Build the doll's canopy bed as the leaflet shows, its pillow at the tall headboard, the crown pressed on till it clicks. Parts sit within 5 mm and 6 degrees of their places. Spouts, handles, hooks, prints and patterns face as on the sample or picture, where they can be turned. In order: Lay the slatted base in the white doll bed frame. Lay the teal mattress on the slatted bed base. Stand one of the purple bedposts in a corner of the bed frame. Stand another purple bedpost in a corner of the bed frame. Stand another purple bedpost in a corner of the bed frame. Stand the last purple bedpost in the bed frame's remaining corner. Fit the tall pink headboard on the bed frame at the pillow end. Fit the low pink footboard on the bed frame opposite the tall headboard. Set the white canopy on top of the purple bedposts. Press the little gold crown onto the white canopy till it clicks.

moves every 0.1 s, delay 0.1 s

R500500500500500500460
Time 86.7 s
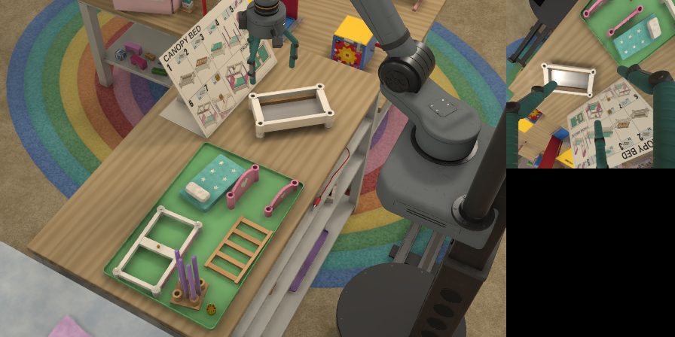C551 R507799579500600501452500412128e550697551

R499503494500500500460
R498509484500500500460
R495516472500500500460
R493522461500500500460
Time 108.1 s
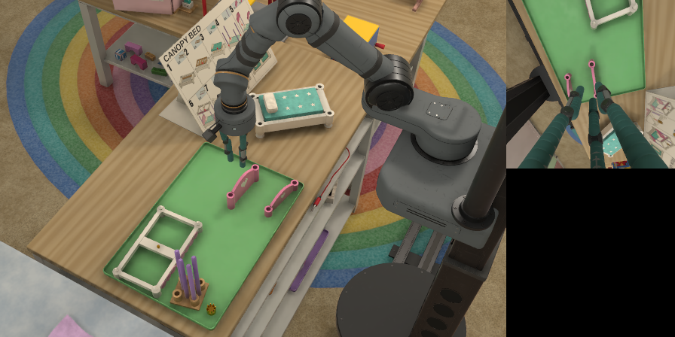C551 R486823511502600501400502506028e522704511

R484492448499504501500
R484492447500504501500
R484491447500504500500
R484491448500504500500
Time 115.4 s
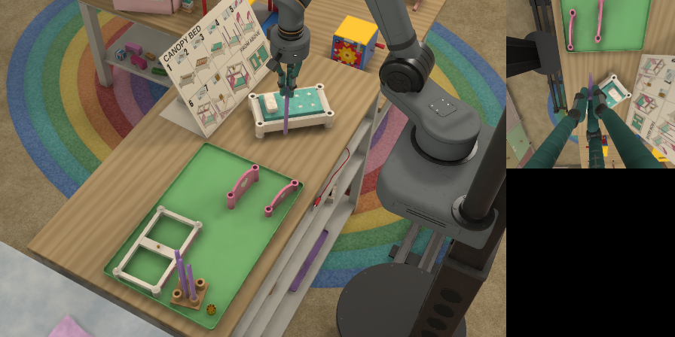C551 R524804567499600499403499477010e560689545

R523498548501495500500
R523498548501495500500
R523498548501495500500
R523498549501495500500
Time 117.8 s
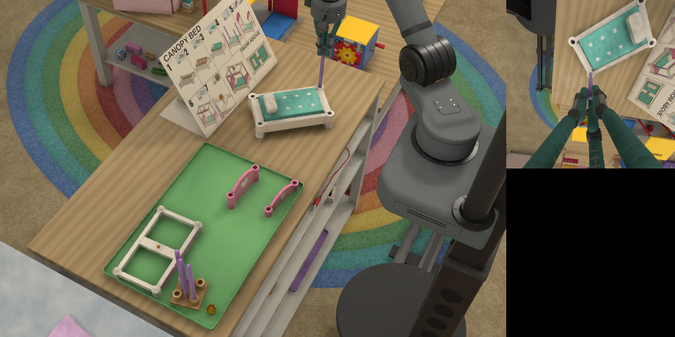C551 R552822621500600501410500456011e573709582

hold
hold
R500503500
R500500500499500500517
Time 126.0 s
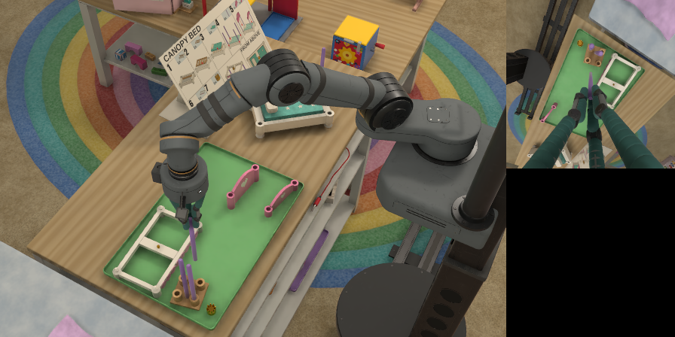C551 R465810464498600500425499433010e517710484

R534500546500506499500
R534500546501506498500
R533500546501505498500
R533500546500505499500
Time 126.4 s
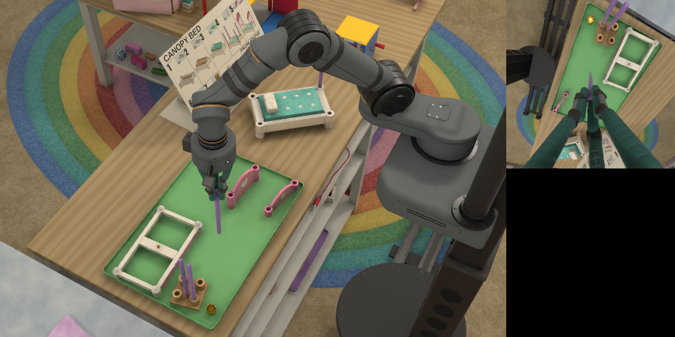C551 R481810487499600500419499441010e527700498

R533500546500505499500
R533500547501506499500
R533500546501506499500
R533500545500505499500
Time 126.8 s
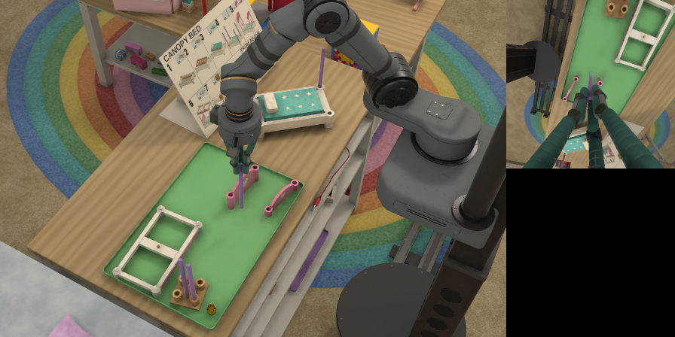C551 R494810504499600500415499447010e537694512

R533500545500505499500
R533500546500506499500
R533500546501506499500
R533500546501505499500
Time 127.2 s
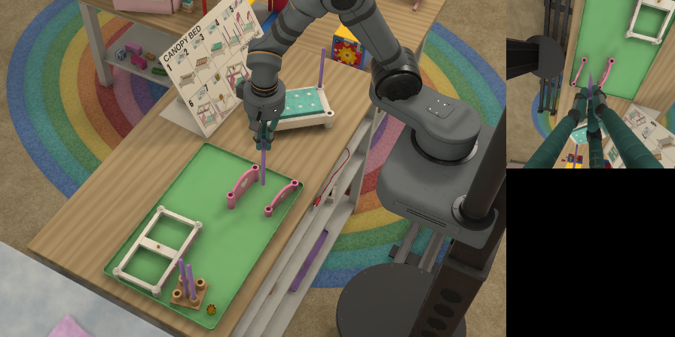C551 R508810524499600500411499454010e547690524

R532500546501505499500
R532500546500505500500
R533500546500506500500
R533500546501506499500
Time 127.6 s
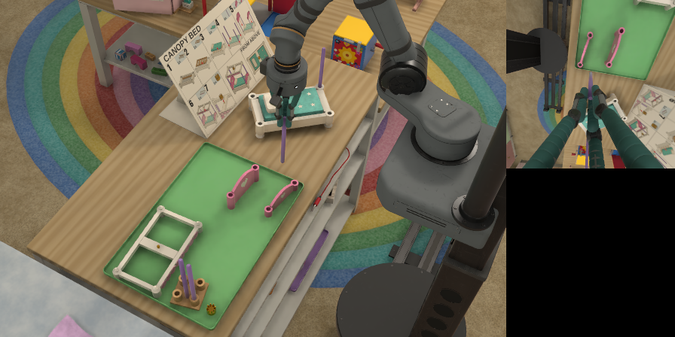C551 R523810544499600500408499461010e557688536

R533500546501505499500
R532500545501505500500
R532500545501505500500
R533501546500506499500
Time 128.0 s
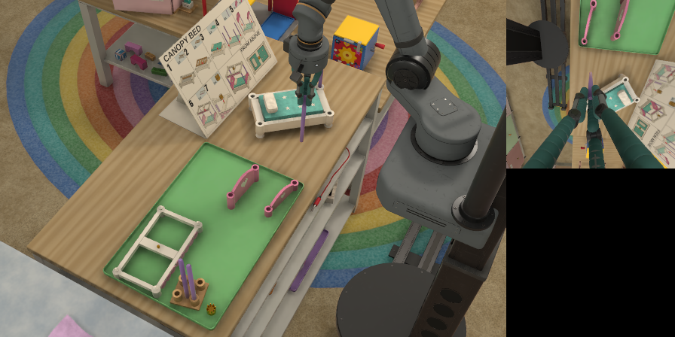C551 R539810566499600500405500469010e567688547

R533502546500506499500
R532502546501505500500
R530502543501505500500
R525502534501504500500
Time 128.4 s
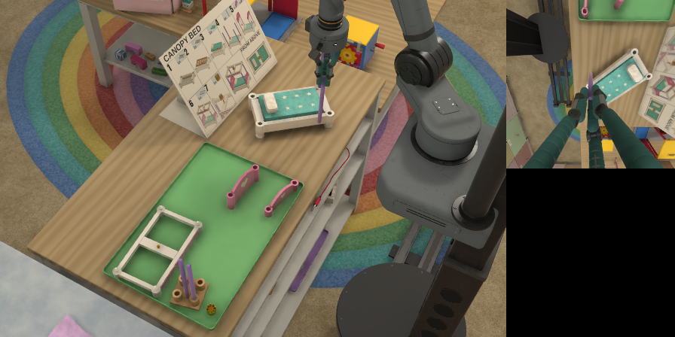C551 R551811583500600500403500476010e577690559

R517502524501503500500
R508501512
hold
hold
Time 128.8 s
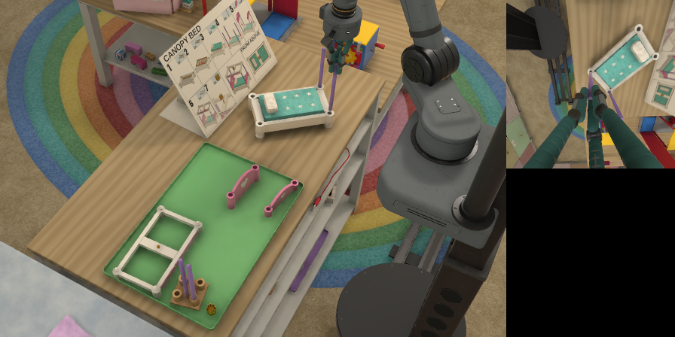C551 R558811592500600500402500480010e580691562

hold
R500505500500500499500
R499510500
R499512500
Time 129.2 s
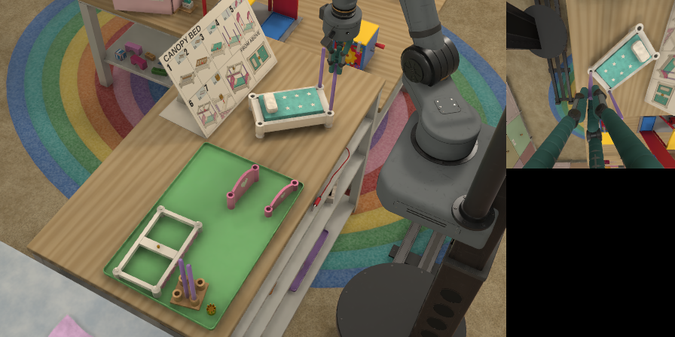C551 R558813591501600501402501480010e578692563

R500513499
R500515500500500500500
R501517500
R500520500
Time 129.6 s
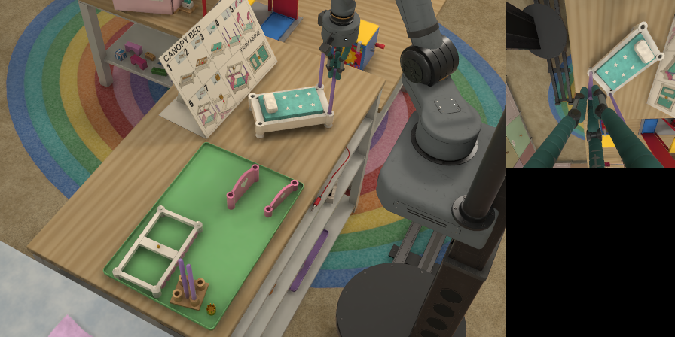C551 R558818591500600501402501480010e575695567

R500519500
R500513500
hold
hold
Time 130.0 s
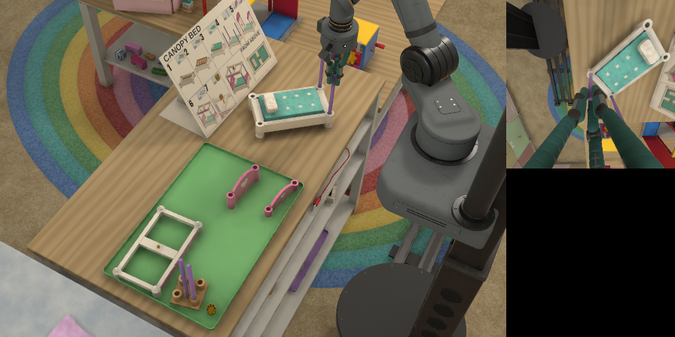C551 R557823591500600501402501480010e574697569

R501503500
R501500500499500499517
hold
hold
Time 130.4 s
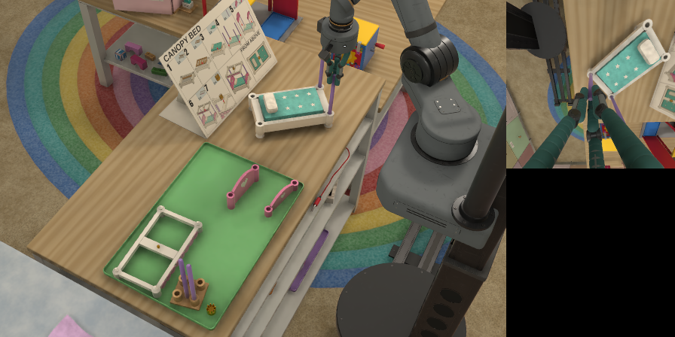C551 R558823591501600500402501480017e574697569

hold
hold
hold
R499498500
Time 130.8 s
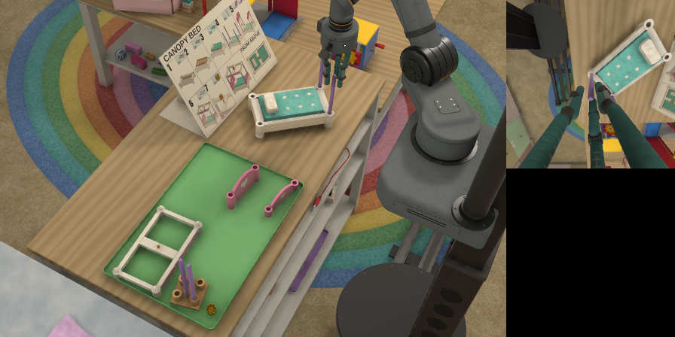C551 R558823591501600500402501480028e574697569

R500489500
R500478499
R498471497e515486482
R495470493500498500500
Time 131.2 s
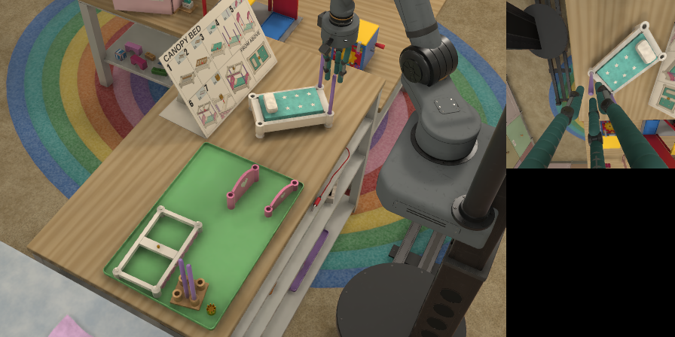C551 R557814591501600500402501480028e577693564

R487476480500495500500
R477484466500491500500
R471491457500489499500
R470496455499488499500
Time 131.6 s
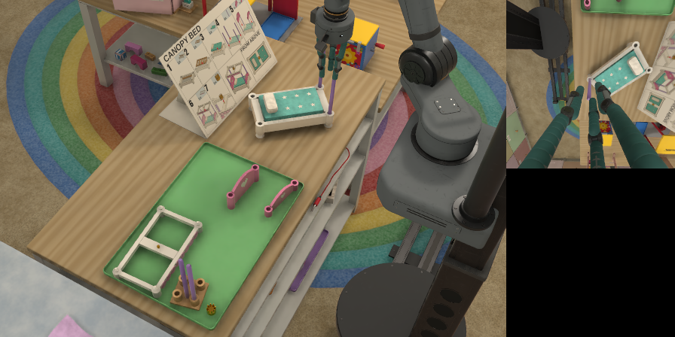C551 R549806578501600501405501469028e576688552

R470500455499488500500
R470501455499488501500
R470502455499488500500
R470502454499488500500
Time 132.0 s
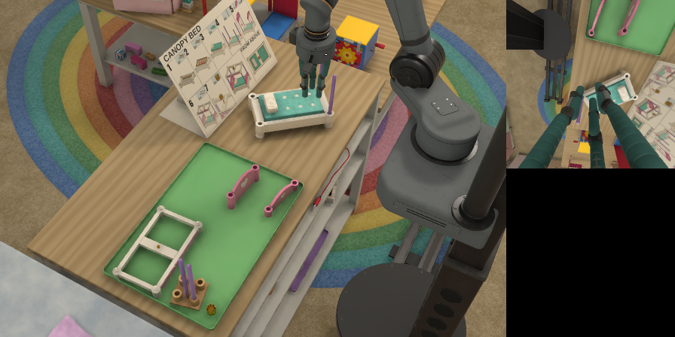C551 R534807556501600501413502450028e567687542

R470502455499488500500
R471502455500488500500
R471502455500489500500
R470502455499489501500
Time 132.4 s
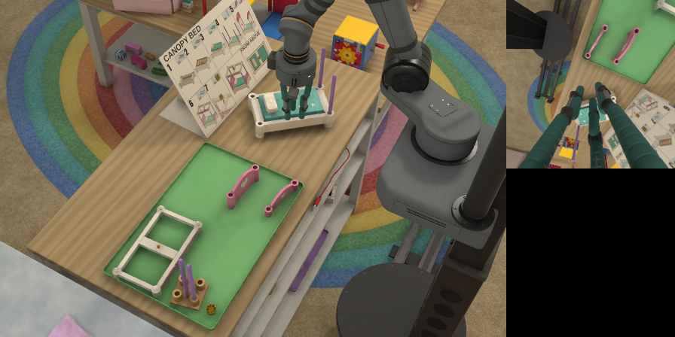C551 R522807539501600502422502437028e557687531

R469502455499488501500
R470502455499488500500
R470501454499488500500
R470502455499488501500
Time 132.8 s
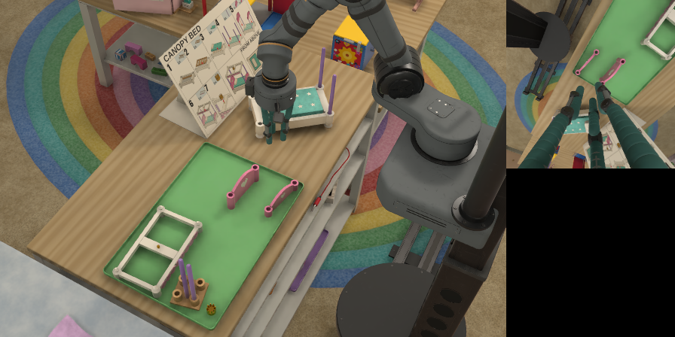C551 R509808520501600501435502424028e546690520

R470502455499488501500
R470502455500488501500
R469502455500488501500
R469502455499488500500
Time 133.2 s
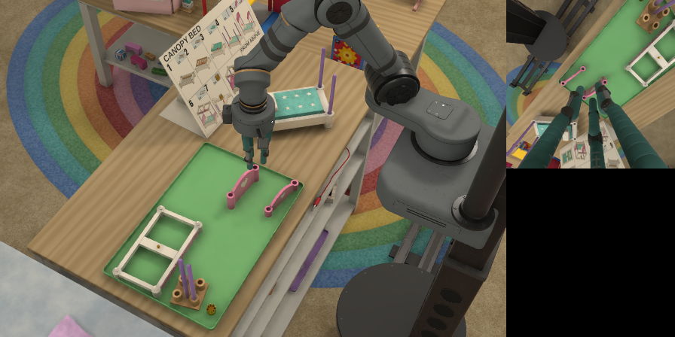C551 R495809500501600501449501414028e536694507

R470502456499489500500
R470502455499488501500
R470502455500488501500
R470502455500488501500
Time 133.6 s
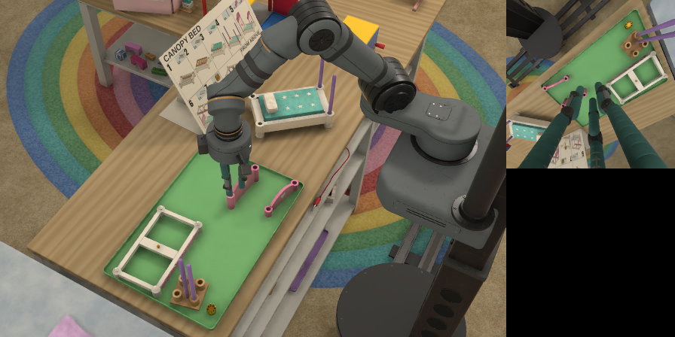C551 R482810481501600501466501406028e526701494

R470502455499488501500
R470502455499488501500
R469502455500488501500
R469502454500489501500
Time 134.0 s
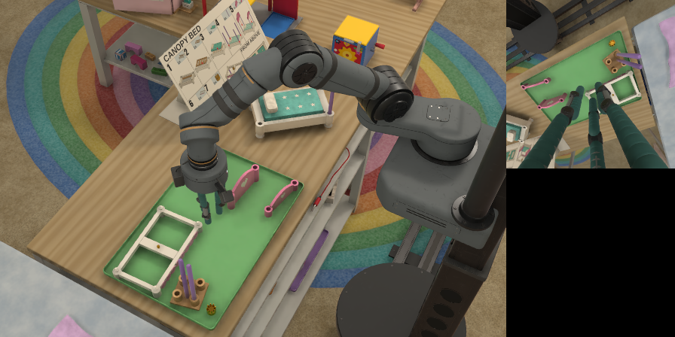C551 R467811459501600501485501401028e517711480

R470502455499489501500
R471502458499489501500
R476501467499491501500
R483501476500494502500
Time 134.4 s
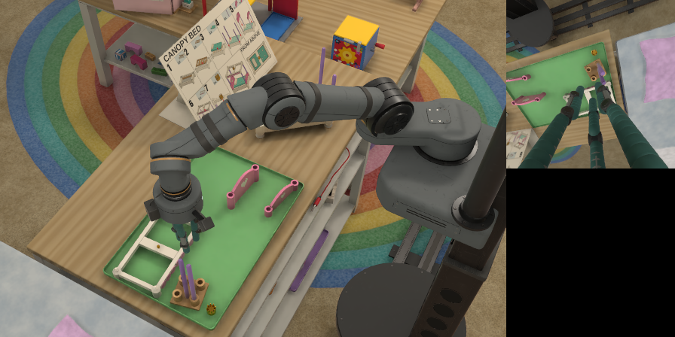C551 R457811444502600501498501400028e509725466

R490500488500497502500
hold
hold
hold
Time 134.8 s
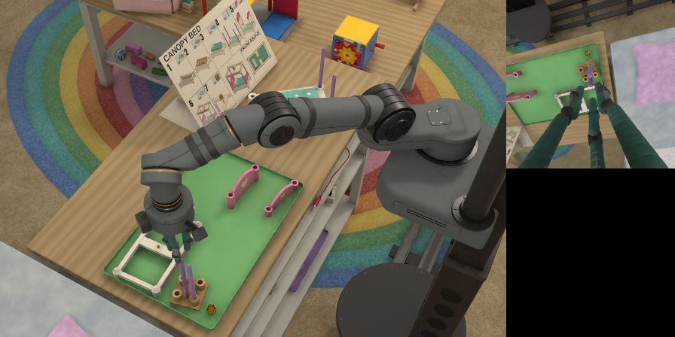C551 R455811441500600501501501400028e508728463

R500510499499500500500
R501520499498500500500
R500525500
R500524501
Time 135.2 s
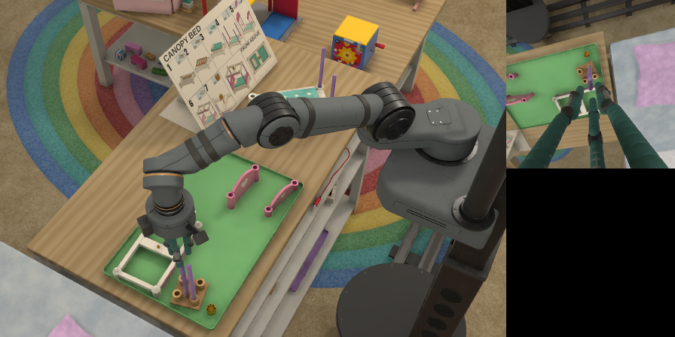C551 R455818441500600499501499400028e507730464

R500522499
R500518499
R500510500
hold
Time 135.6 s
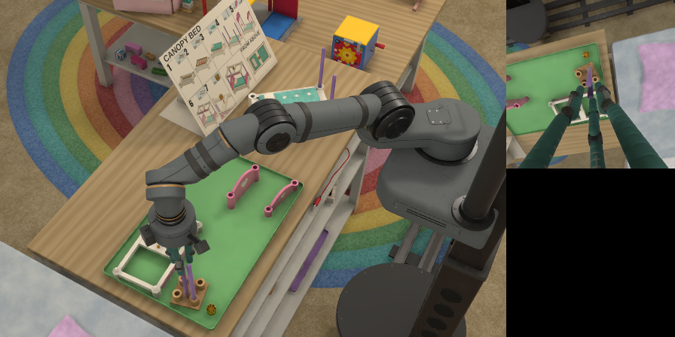C551 R455826441500600499501499400028e506734464

hold
R500500500500500501472
hold
hold
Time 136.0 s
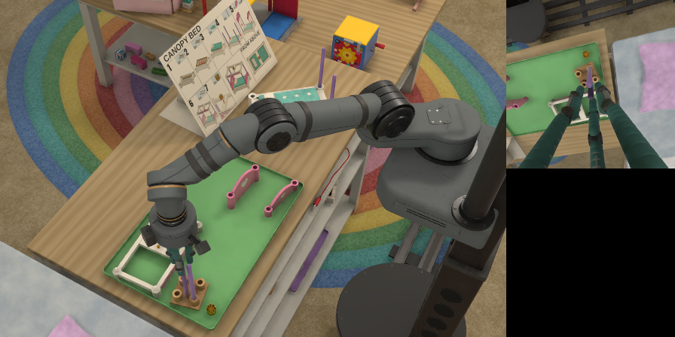C551 R455826441499600499501499400024e507734464

hold
hold
hold
hold
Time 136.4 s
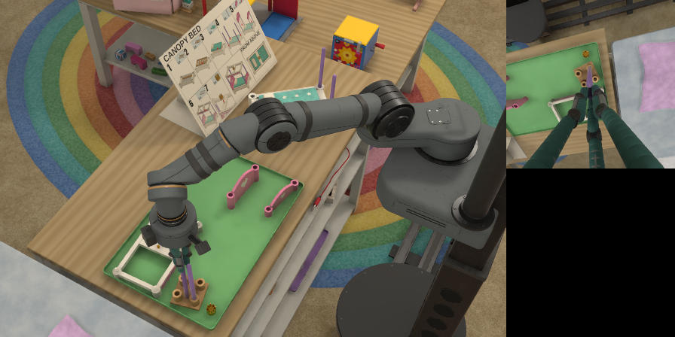C551 R455826441499600499501499400011e507734464

hold
hold
hold
R500489500
R500477501
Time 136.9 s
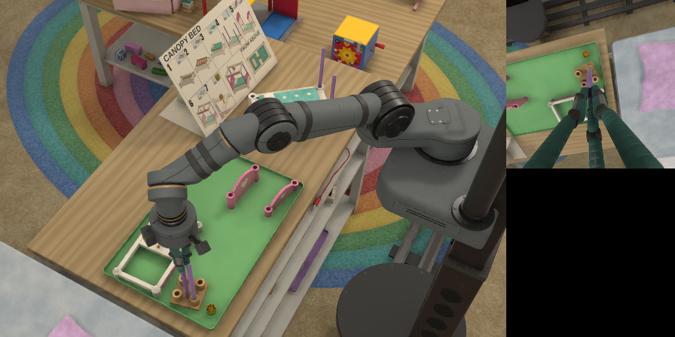C551 R455826441499600499501499400010e507733464

R501470505
R503471513500500499500
R507477529
R510484543
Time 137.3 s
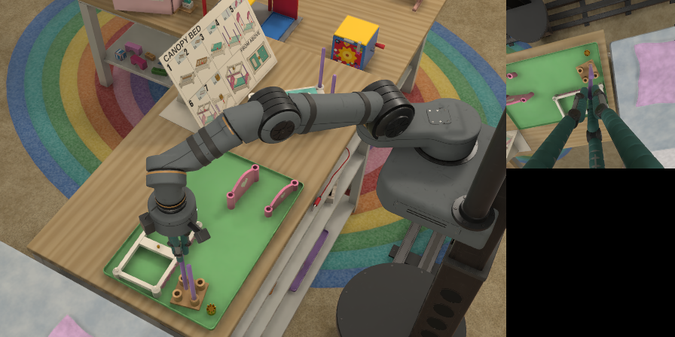C551 R456813444499600499501499400010e509723469

R512491552
R513495554500501499500e510480540
R513498553e510484539
R513499553e510485537
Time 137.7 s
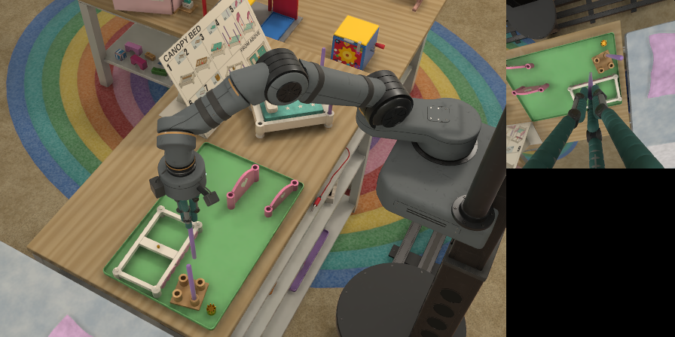C551 R461810467499600499500499400010e514713486

R513500553501501499500e510487535
R513500553
R513500553500501500500
R513500553500501500500
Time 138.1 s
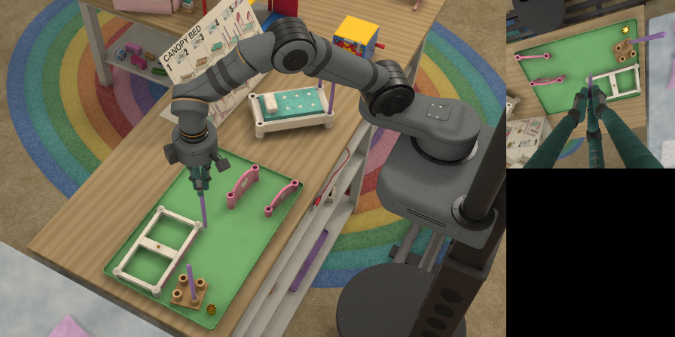C551 R468810493499600499499499400010e519708502

R513500553
R513500554
R512500554
R513500554501501499500
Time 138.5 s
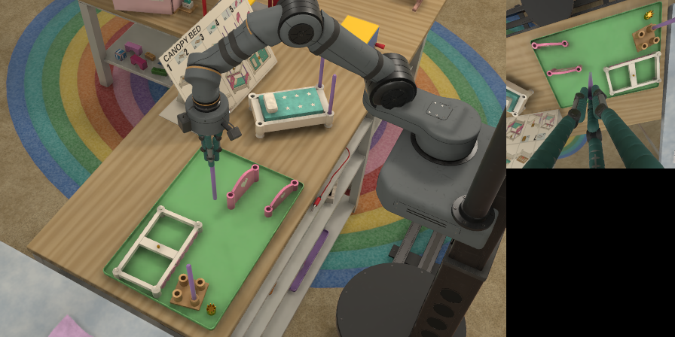C551 R473810513499600499499499400010e524705516

R513499554
R512499553500501500500
R512500553500501500500
R513501553501501500500
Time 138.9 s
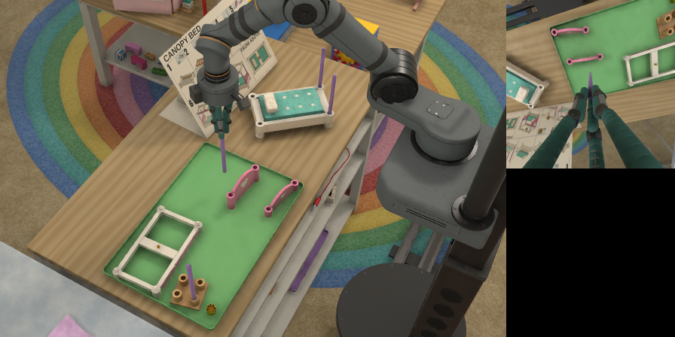C551 R479810536500600499498499400010e528704530

R513500554501501500500
R512500554
R512500553501501500500
R512501553
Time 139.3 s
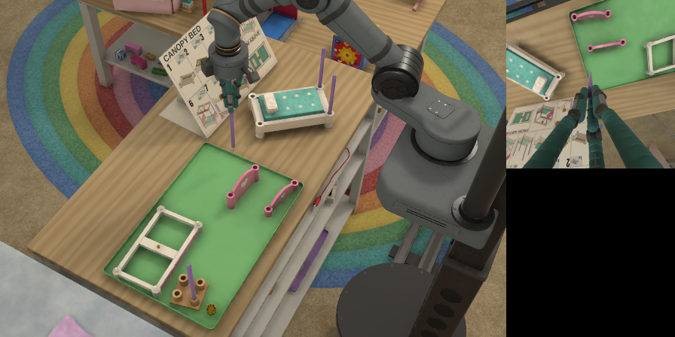C551 R484810559500600500496500400010e532706543

R513501553
R513501554
R512501554500501500500
R512501553
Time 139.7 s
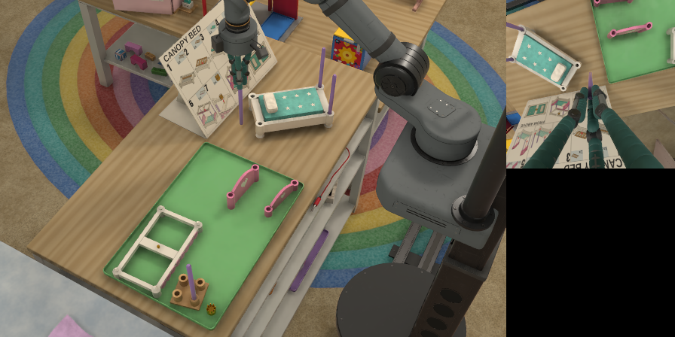C551 R491810582500600500496500400010e535711556

R512502552501501500500
R512503550
R509503540
R506502528501501501500
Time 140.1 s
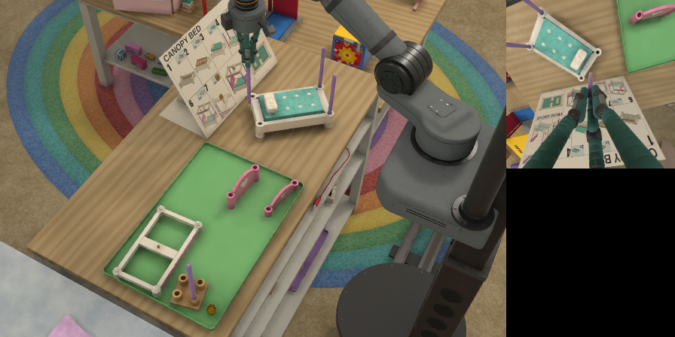C551 R496811604501600500494500400010e538720568

R502501514
hold
hold
hold
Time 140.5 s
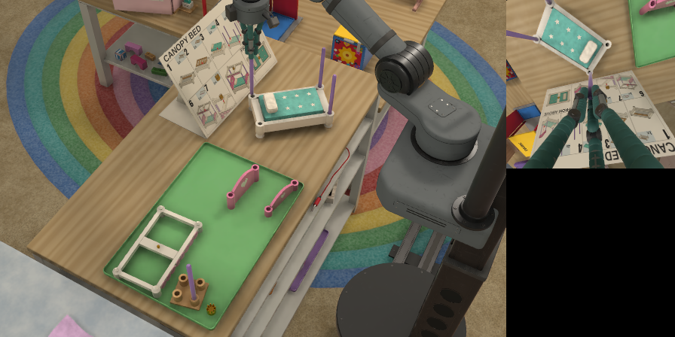C551 R497812610500600501494501400010e538722570

R500500500
hold
R501501502499500500500
R503505504498500501500
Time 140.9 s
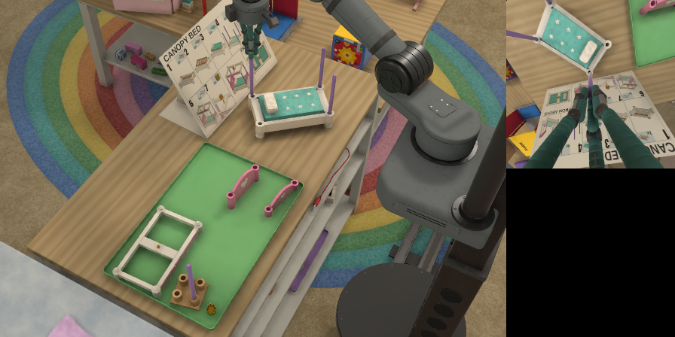C551 R497812610500600501494501400010e538723570

R503509505
R502511504499500501500
R500513501
R500516499
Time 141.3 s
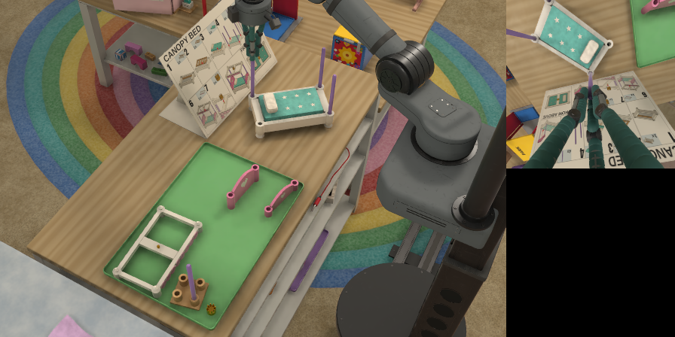C551 R498816611498600499494499400010e539725572

R500520499
R500525499
R500522500
hold
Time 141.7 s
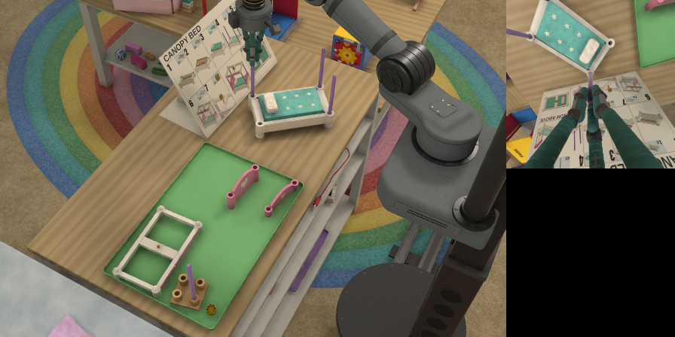C551 R498821611498600499494499400011e538727573

R500509499
hold
hold
R500512499
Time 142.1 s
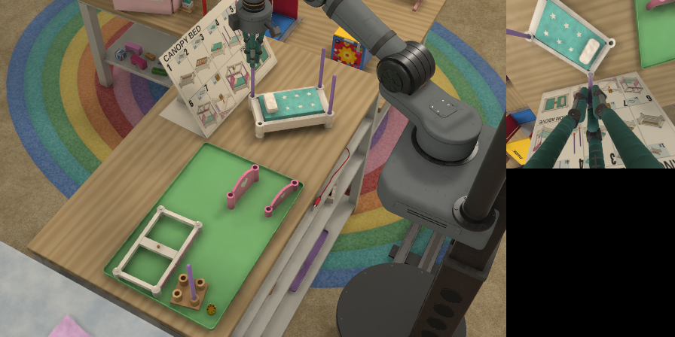C551 R498821611498600499494499400010e538728573

R500516499
R500519499
R500519500
R500518499
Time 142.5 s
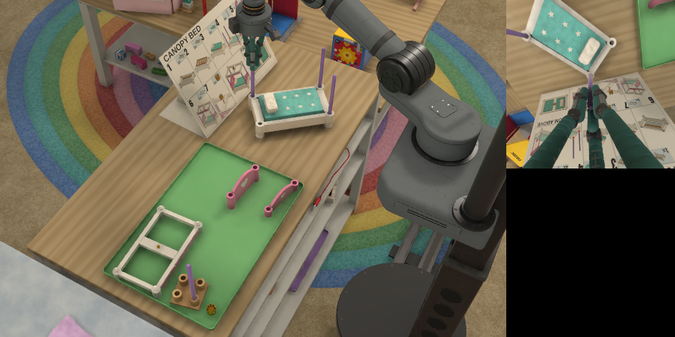C551 R498825611498600499494499400011e538730574

R500517499
hold
hold
hold
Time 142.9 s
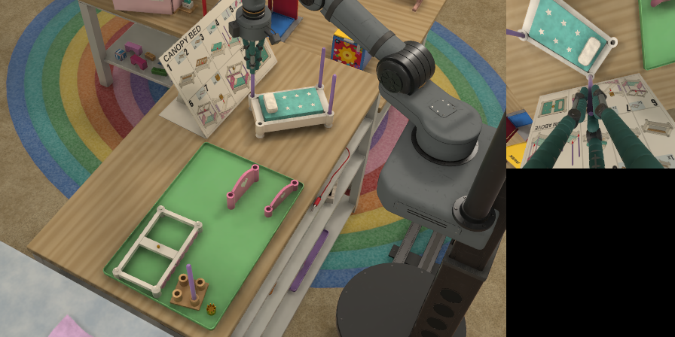C551 R498828611498600499494499400010e537731574

R500504500
R500500500
hold
hold
hold
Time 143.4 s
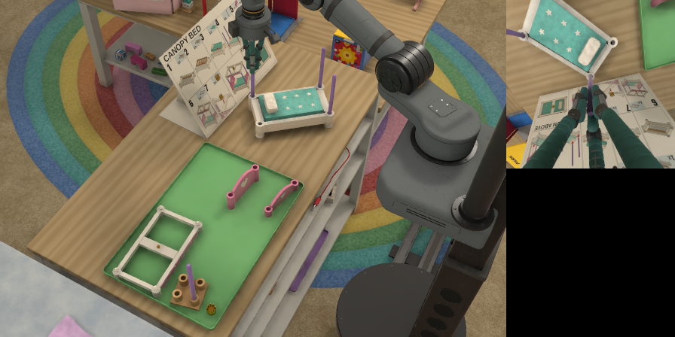C551 R498828611498600499494499400010e537731574

R500499499500500500510
R500499499500500500508
hold
hold
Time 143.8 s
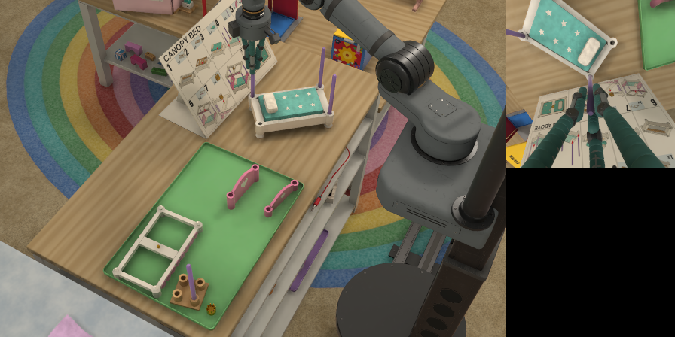C551 R498827611498600499494499400019e538730574

R500495500
R500485501
R500473500
R500464500
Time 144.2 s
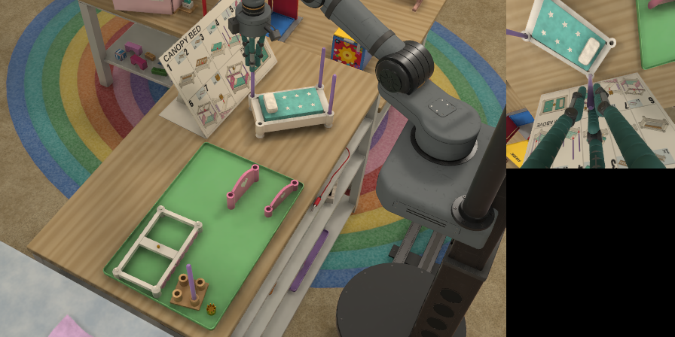C551 R498821611498600499494499400019e538727573

R500463500
R501471500
R500482500
R500492500
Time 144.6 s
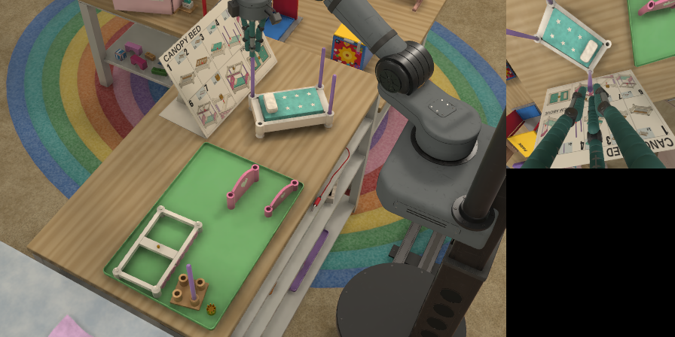C551 R498808611498600499494499400019e540721571

hold
R500501500
R500501500500500500481
hold
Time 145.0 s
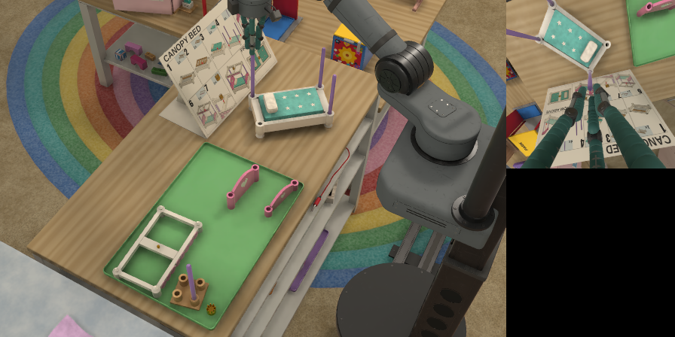C551 R498808611498600499494499400018e540722571

hold
hold
hold
hold
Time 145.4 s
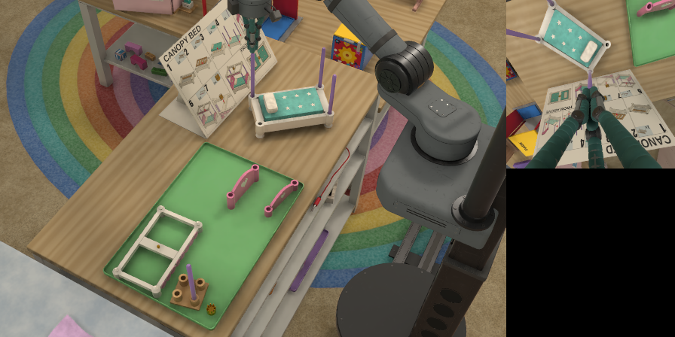C551 R498808611498600499494499400002e540722571

R500503500
R500509500
R500514500
R500516500
